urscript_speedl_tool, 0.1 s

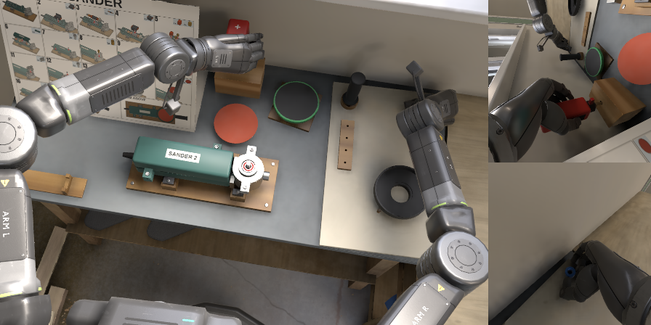R 422 1132 595, -13 87 48, 97 0 25, 20, tips 17 23 107, 17 71 108, 6 44 74, -10 40 66, -21 39 59. L -8 984 633, 16 67 73, -97 -2 23, 39, tips 17 -19 124, 22 -73 126, 4 -73 126, -11 -72 121, -27 -87 110. Base. Camera 1143, 0 93 36, 100 0 0

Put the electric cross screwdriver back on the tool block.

speedl(in_tool([0.001, -0.001, 0.008, 0.00, 0.00, 0.00]), a=5) # right
rq_move(202) # right
set_thumb([0.000, 0.000, 0.000]) # right
set_index([0.000, 0.000, 0.000]) # right
set_middle([0.000, 0.000, 0.000]) # right
set_ring([0.000, 0.000, 0.000]) # right
set_little([0.000, 0.000, 0.000]) # right
speedl(in_tool([0.000, 0.000, 0.000, 0.00, 0.00, 0.00]), a=5) # left
rq_move(146) # left
set_thumb([0.000, 0.000, 0.000]) # left
set_index([0.000, 0.000, 0.000]) # left
set_middle([0.000, -0.014, 0.003]) # left
set_ring([0.000, -0.011, 0.001]) # left
set_little([0.007, -0.011, -0.004]) # left
set_base([0.000, 0.000, 0.00])
